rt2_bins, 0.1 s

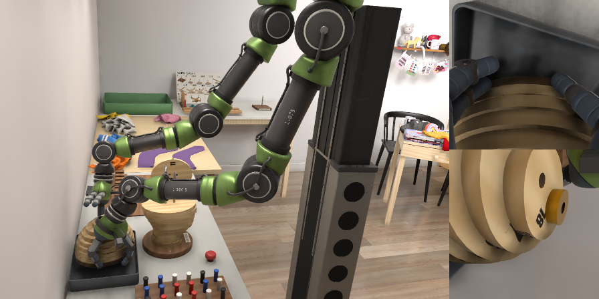R 620 -5 127, 5 85 -53, 0 53 85, 126, tips 0 -103 126, 12 102 129, -12 102 129. L 560 76 55, 1 -6 -100, 95 31 -2, 54, tips 0 35 145, 12 -32 146, -12 -39 147. Base. Camera 414 1035 740, -15 -93 -33, -99 14 7

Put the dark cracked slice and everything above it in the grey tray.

0 128 128 122 128 128 128 0 128 128 128 128 128 128 128 128 128 128 128 121 128 128 128 178 128 128 128 128 128 128 128 128 128 128 128 128
